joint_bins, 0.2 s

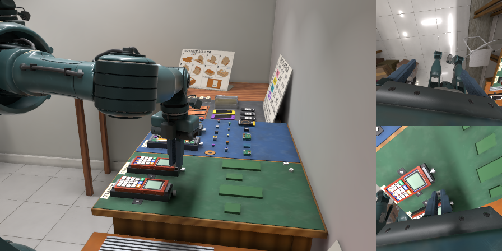R joints 76 102 -87 122 -94 80 18, 292 -449 60, 0 0 -100, 5 -100 0, 9. L joints 122 49 -90 125 -59 97 -102, 313 162 269, 0 0 -100, 0 -100 0, 110. Torso joints 373. Base. Camera -349 -828 428, 83 44 -34, 47 -88 0

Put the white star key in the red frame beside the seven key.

125 106 134 146 122 134 146 19 128 128 128 128 128 128 128 255 128 128 128 128
